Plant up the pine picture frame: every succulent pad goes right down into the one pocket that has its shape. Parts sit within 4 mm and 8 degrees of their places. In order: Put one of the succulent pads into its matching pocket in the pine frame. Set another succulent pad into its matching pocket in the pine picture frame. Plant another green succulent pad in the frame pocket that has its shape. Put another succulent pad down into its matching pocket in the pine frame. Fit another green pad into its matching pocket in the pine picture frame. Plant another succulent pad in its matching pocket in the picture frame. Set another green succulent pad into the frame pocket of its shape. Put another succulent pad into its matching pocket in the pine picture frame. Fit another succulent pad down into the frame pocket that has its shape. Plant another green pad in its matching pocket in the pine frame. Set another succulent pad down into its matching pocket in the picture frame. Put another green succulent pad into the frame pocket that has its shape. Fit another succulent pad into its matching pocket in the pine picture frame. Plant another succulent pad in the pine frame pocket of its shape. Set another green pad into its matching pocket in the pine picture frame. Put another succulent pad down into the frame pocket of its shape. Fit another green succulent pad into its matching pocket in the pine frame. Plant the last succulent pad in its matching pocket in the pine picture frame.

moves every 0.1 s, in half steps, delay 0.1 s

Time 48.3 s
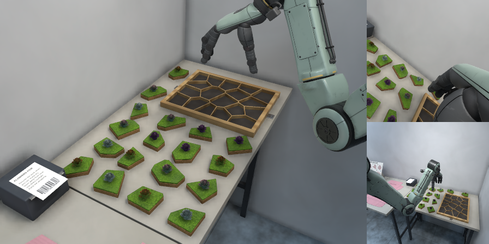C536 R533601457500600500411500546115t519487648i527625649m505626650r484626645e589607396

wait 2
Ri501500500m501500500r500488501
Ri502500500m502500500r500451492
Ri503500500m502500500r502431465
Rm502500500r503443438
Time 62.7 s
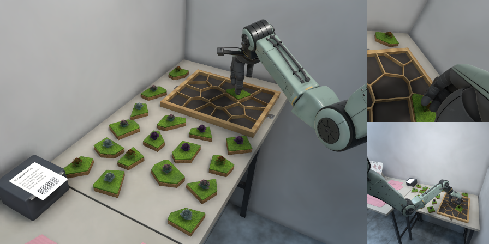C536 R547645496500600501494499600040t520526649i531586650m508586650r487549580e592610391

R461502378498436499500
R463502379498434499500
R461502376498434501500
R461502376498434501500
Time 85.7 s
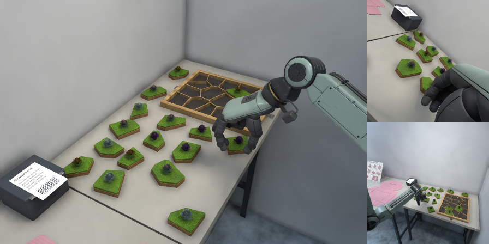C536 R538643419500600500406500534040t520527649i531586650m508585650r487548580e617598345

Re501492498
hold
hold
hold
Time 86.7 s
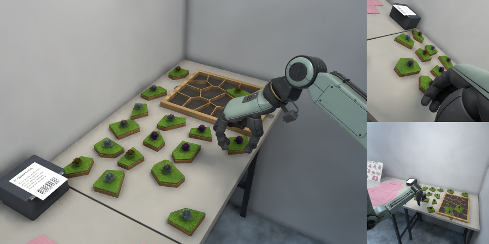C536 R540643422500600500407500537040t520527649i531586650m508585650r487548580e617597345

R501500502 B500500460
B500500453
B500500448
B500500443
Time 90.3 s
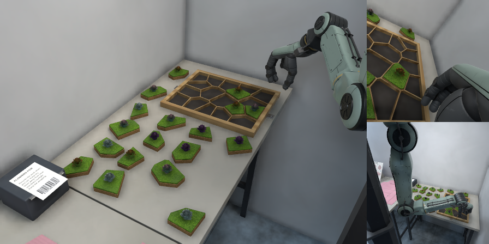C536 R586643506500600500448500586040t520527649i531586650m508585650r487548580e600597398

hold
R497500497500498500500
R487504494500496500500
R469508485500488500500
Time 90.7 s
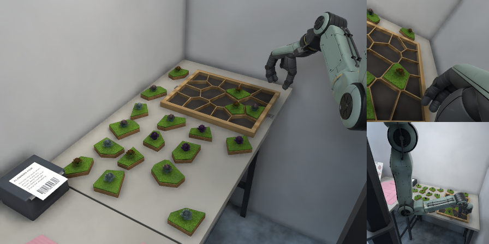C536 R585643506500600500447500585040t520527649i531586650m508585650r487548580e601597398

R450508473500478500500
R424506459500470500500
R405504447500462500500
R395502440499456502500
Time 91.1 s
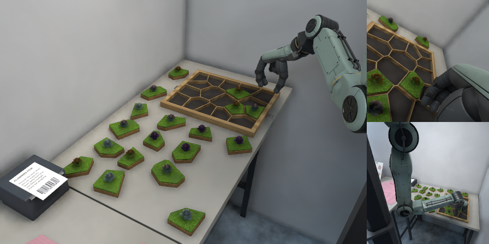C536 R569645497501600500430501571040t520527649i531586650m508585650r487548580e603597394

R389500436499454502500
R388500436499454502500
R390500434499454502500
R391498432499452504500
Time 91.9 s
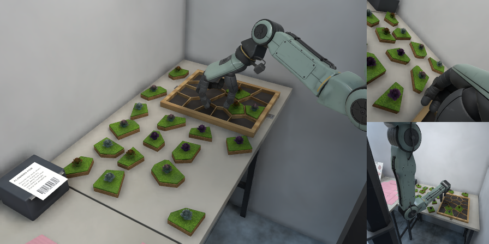C536 R523645470501600500401501511040t520527649i531586650m508585650r487548580e604598404

R392498429498452501500
R392500427497452503500
R394500427497454503500
R395498425498452501500
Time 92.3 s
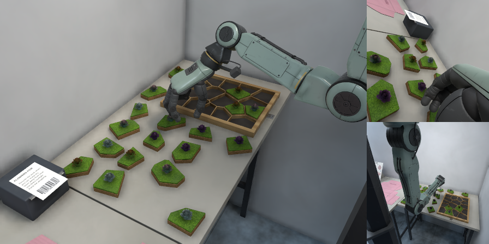C536 R500645453501600501403501475040t520527649i531586650m508585650r487548580e593597414

R395498423498452501500
R399502425499454504500
R408504429499456504500
R425508443498464501500
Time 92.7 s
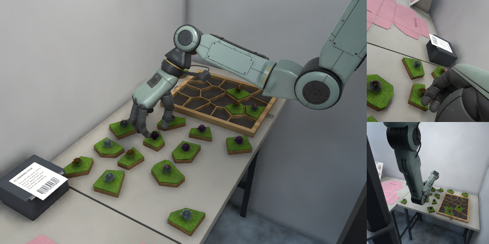C536 R478646437501600501418501442040t520527649i531586650m508585650r487548580e574593420

R443512458498474501500
R466510475498484501500
R484506489499492502500
R495502496
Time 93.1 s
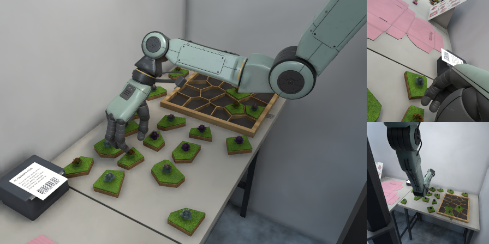C536 R467648429501600500430501429040t520527649i531586650m508585650r487548580e564590422

hold
hold
hold
R498510501
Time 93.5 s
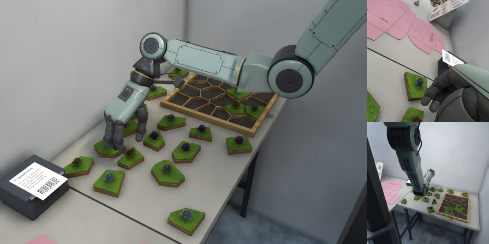C536 R467649428500600500430500428040t520527649i531586650m508585650r487548580e564590422

R498520501
R499530502
R499536502
R500532500
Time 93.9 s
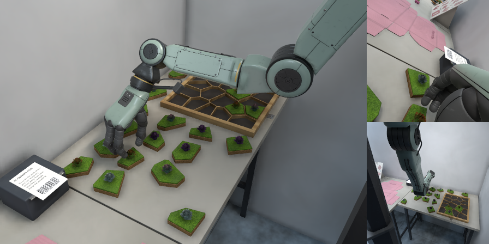C536 R466655429500600500430500428040t520527649i531586650m508585650r487548580e563589423

R500520500
R500510500
hold
hold
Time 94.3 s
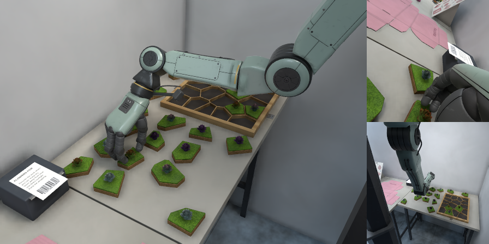C536 R466658429500600500430500429040t520527649i531586650m508585650r487548580e563589423

Rt500502500i500498500m500498500
Rt500505500i500495500m500495500
Ri500495500
Rt500505500i500495500m500495500
Rt500504500i500495500m500495500
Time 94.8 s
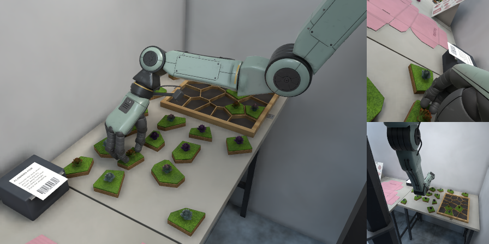C536 R466658429500600500430500429029t520532649i531580650m508580650r487548580e563589423

Rt500504500i500495500m500495500
Rt500501500i500499500m500499500
Rt500505499i500498499m500499499r500500499
Rt500507498i499497499m500498499r500500496
R500492500
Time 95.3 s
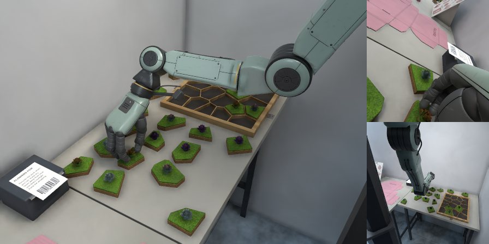C536 R466658429500600500430500429025t519533649i531578650m508578650r487548577e563589423

R500480500t501507498i499496499m500496499r500500496
R502466501i500495499r500500497
R504456501500502500500r500500497
R510450509500506500500r500500497
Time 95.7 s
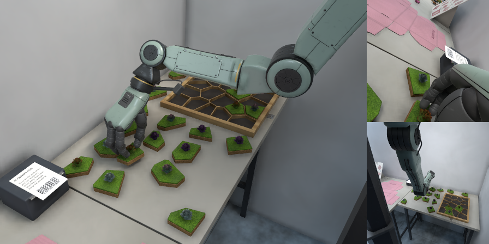C536 R466651429500600500430500429025t520533648i531578650m508577650r487548574e564590422

R521452521498510499500
R540464541498518499500r500501498
R560476559500526500500
R576488574500534500500r500501498
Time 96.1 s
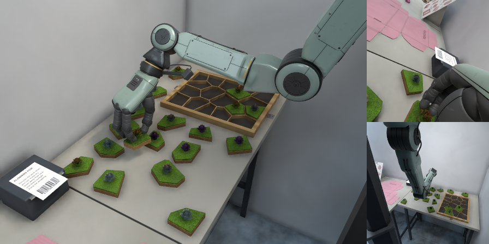C536 R475643437499600500421499439025t520533648i531577650m508577650r487549571e573593422

R586498584501538498500
R587502586501540498500r499502499
R587502586501542498500
R589502587501542498500
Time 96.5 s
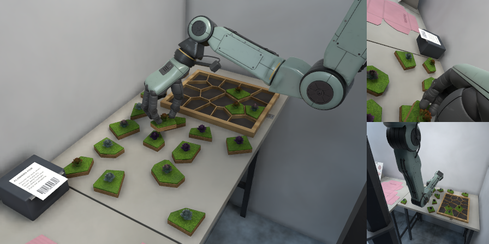C536 R494642456499600499406499466025t520533648i531577650m508577650r486551569e588596418

R589502587501540498500
R589502589502540499500
R589502589502542499500
R589500589501540498500
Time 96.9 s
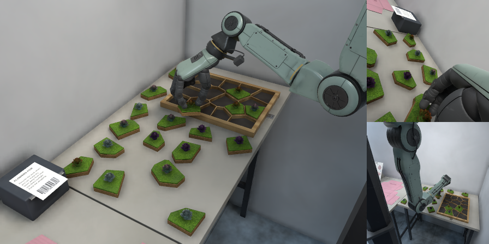C536 R514642475499600499400499497025t520533648i531577650m508577650r486551569e596597414

R589500589501540496500
R589502589503542497500
R589502587502542499500
R589502587501540498500
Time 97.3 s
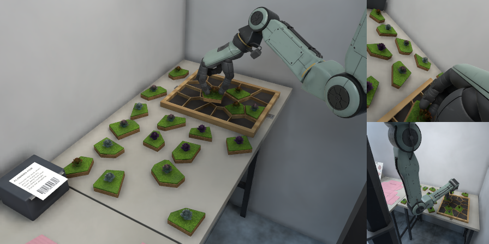C536 R533642494499600500404499528025t520533648i531577650m508577650r486551569e599598413

R589502589501540498500
R589502589501542496500
R587500588501540496500
R577500579502536499500
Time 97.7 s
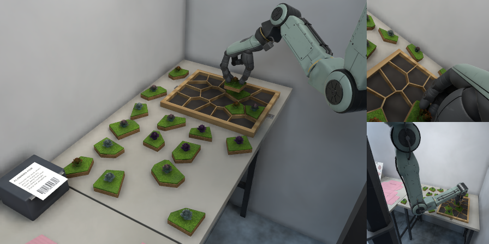C536 R553642513499600499417500555025t520533648i531577650m508577650r486551569e599597418

R566502567502532499500
R549508548501522498500
R531516530501514498500
R514526517
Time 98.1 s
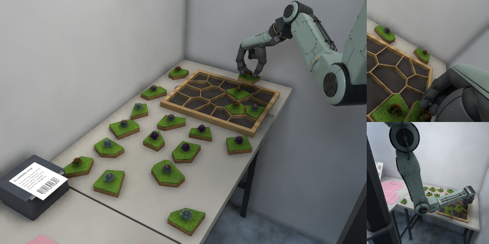C536 R564644524499600499428500569025t520533648i531577650m508577650r486551569e599597422

R505530506
R500526500
R500520500
hold
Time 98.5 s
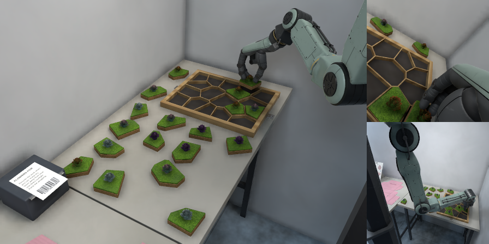C536 R564650524500600500428500570025t520533648i531577650m508577650r486551569e599597422

R500502500
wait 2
R500500500
R502502501501502498500
R501504502
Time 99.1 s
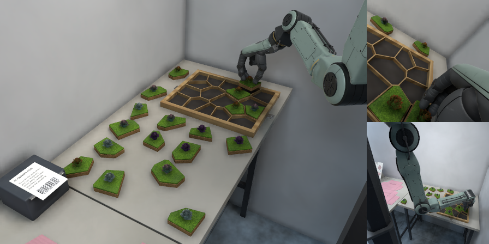C536 R565650525500600500429500570025t520533648i531577650m508577650r486551569e599597422

R499508502
R500510500
R500510500
R500510500
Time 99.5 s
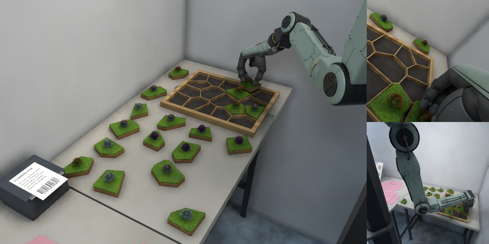C536 R565652525501600500429501570025t520533648i531577650m508577650r486551569e599597422

R500510500
R500510500
R500510500
R500510500
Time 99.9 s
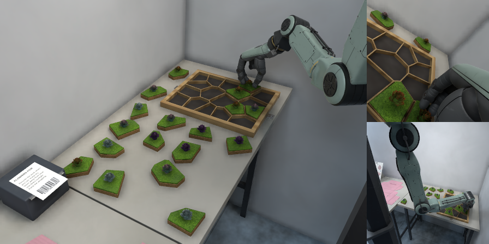C536 R565655525501600500429500570025t520533648i531577650m508577650r486551569e599597422

R500510500
R500506500
Rt502507499i499496499
hold
hold
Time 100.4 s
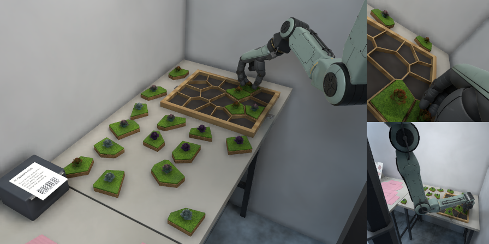C536 R565656525500600500429500570027t520532648i532578650m508577650r486551569e599597422

Rt501504499i500498499m500499499
Rt500500499i501500500m500499500
R500502500t500499500i500501500m500501500
Rt500499500
Rt500499500i500502500m500501500
Rt500499500i500502500m500502500
Rt500495500i500506500m500505500
Rt500492500i499509500m500507500r500498505
Rt500495500i499510500r501498507
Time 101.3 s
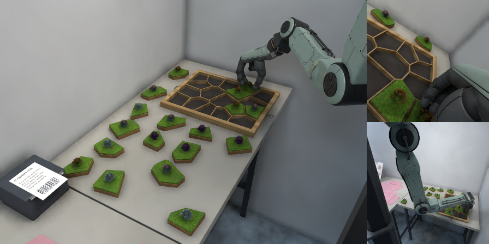C536 R565656525500600500429500570040t520525648i531585650m508584650r486550572e599597422

Rt500499500m500504500r501498507
R500496500t500502500r500499505
R500486500
R500470500i500498500r500500502
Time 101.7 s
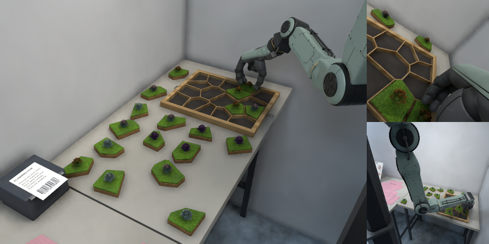C536 R565654525501600500429500570042t520526648i530589650m508587650r486548579e599597422

R500458500i501497500m500499500
R496458493499498502500i501497500
R489466482499492502500
R475480464500484500500
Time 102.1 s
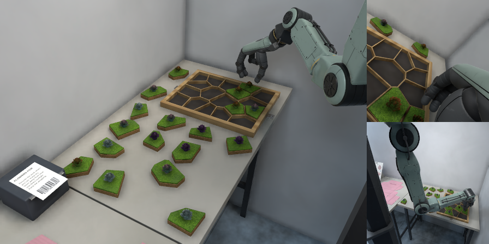C536 R564646523500600500427500569040t520527648i531586650m508586650r487549580e600597421

R459492440500476500500
R446500420500468500500
R438500405498462499500
R434500397498458499500
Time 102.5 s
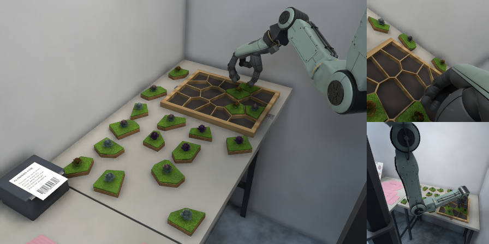C536 R552645506501600500413500550040t520527648i531586650m508586650r487549580e600598412

R433502395499456502500
R431502394498456501500
R431500394498456501500
R430500396498456501500
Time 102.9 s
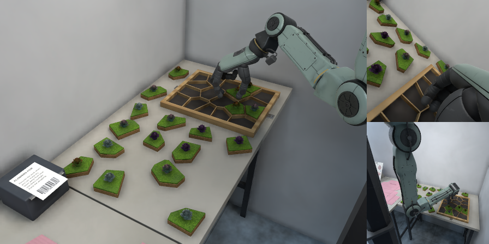C536 R537645483501600501402501519040t520527648i531586650m508586650r487549580e603598404

R433502395498458501500
R433500395498458501500
R431500394498456501500
R430500396498456501500
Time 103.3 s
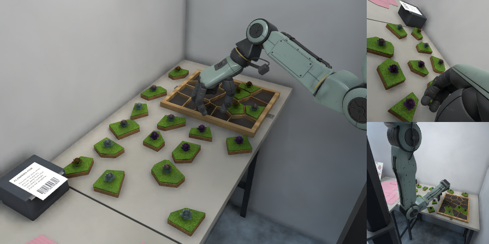C536 R523645460501600501401501486040t520527648i531586650m508586650r487549580e605597403

R430500396497456503500
R431500394497456503500
R431500394498458501500
R430502396498458501500
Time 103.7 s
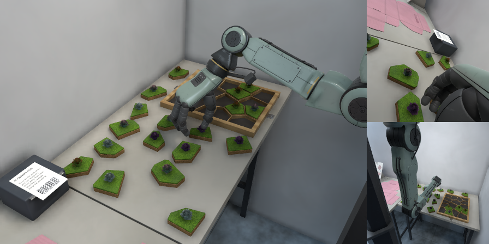C536 R507645436501600501411501454040t520527648i531586650m508586650r487549580e602598407

R433504401498460501500
R442510414498464501500
R455514433497472503500
R468512453497482503500
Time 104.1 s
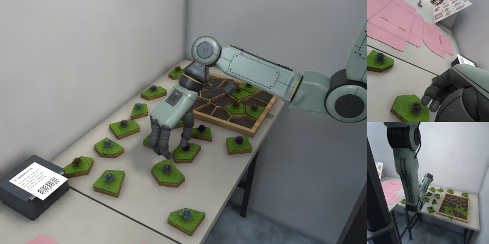C536 R494648416501600501428501431040t520527648i531586650m508586650r487549580e593597411

R482508476498490501500
R492506491
hold
hold
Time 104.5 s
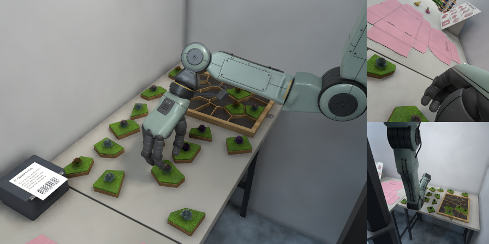C536 R493649414500600500430500429040t520527648i531586650m508586650r487549580e591597411

R500500500
hold
R500506500
R501514498
R501524498
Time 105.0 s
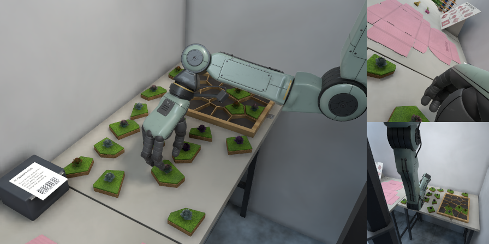C536 R493651414500600500430500429040t520527648i531586650m508586650r487549580e591597411

R500534500
R502534501
R500526500
R500516500
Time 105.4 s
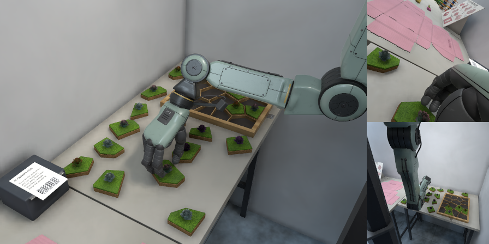C536 R493657414500600500430500429040t520527648i531586650m508586650r487549580e591597411

hold
hold
hold
Rt500502500i500498500m500497500
Rt500504500i500496500m500495500
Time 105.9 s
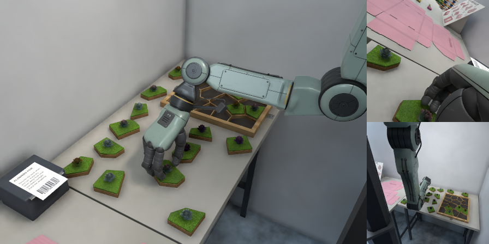C536 R493658414500600500430500429039t520527648i531586650m508585650r487549580e591597411

Rm500495500
Rt500504500i500496500m500495500
Rt499503500i500496500m500495500
Rt499503500i500496500m500495500
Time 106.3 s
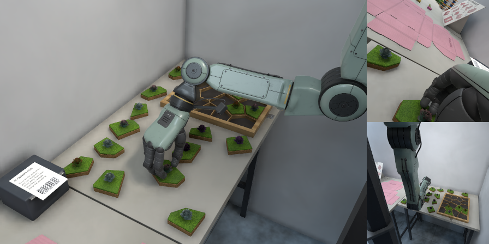C536 R493658414500600500430500429029t520532649i531580650m508578650r487549580e591597411

Rt500499500i500496500m499500500
Ri500496500
Ri500496500m500501499
Rt500503500i499500500m501498500
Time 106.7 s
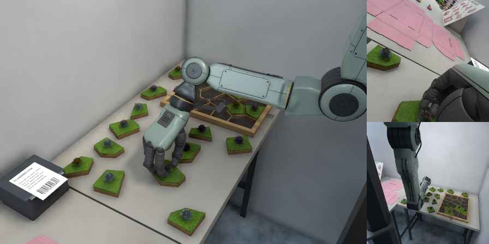C536 R493658414500600500430500429028t519530649i531576650m508578650r487549580e591597411

Rt500506499m500497499r500500498
Rr500500496
R500496500i500498499
R500486500r500500497
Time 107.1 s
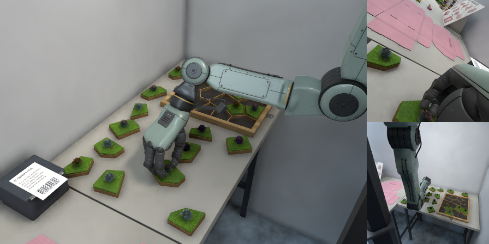C536 R493657414500600500430500429026t520532648i531577650m508577650r487549576e591597411

R500474500m500497499r500501497
R500462500
R504452507500502500500m500497500r500501498
R506450521500508500500t500505499
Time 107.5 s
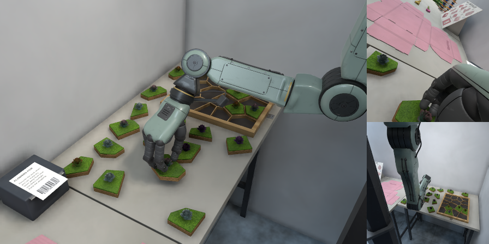C536 R493648415500600500429500430026t519532648i531577649m508577650r487550573e592597411

R515458542500518500500r500500499
R524470567500528500500t500506499i499497500m500497499r500500498
R532482589500536500500r500501498
R536494604501544498500r500501498
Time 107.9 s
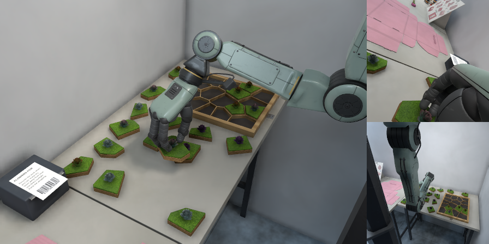C536 R498642429499600500417499445025t519532648i530577650m508577650r487550571e596598410

R540500612501548498500m500496498
R541500616501550498500
R541500616502550499500
R541502616502550499500
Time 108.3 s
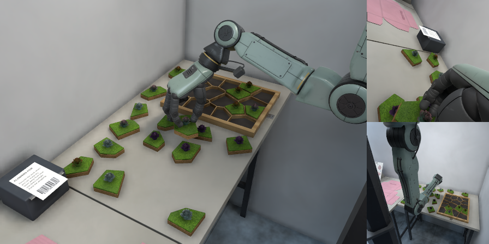C536 R507642454500600499402500479025t519532649i530577650m508576650r487551570e599598409

R543502617502550499500
R540500618502550499500
R540500618502550499500
R540500618502548499500
